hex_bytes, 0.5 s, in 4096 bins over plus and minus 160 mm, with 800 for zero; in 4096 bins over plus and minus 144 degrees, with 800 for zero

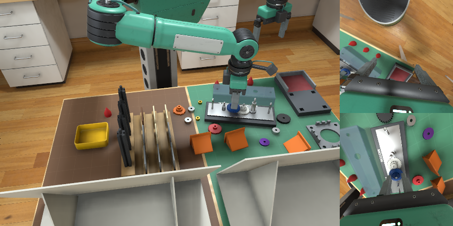R 183 610 698, 0 100 0, -17 0 -99, 29. L 339 520 945, 0 100 0, 90 0 43, 110. Camera 673, -3 68 73, 100 5 0

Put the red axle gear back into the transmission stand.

618AA082A800800800BDA7FF7FB7FF800800800000
